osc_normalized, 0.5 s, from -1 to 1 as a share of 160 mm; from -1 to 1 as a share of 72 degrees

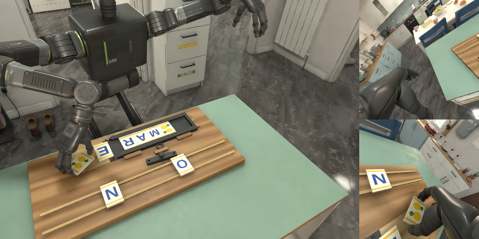R 468 -357 910, -2 -2 -100, 39 -92 1, 71, tips 15 4 124, 24 89 125, 6 89 125, -10 40 57, -21 41 51. L 449 378 1151, 0 0 -100, -100 0 0, 96, tips 15 12 123, 21 -106 124, 4 -106 125, -13 -107 122, -28 -104 102. Base. Camera 1032 -425 1532, -57 47 -67, 62 78 2

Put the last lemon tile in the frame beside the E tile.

[-0.157, 0.137, -0.027, -0.003, 0.002, 0.574, -0.16, 0.000, 0.000, 0.000, 0.000, 0.000, 0.000, 0.000, 0.000, 0.000, 0.001, 0.011, -0.005, -0.002, 0.006, -0.005, -0.001, -0.003, 0.001, 0.000, 0.000, 0.000, -1.00, 0.000, 0.000, 0.000, 0.000, 0.000, 0.000, 0.000, 0.000, 0.000, 0.000, 0.000, 0.000, 0.000, 0.000, 0.000, 0.000, 0.000, 0.000]
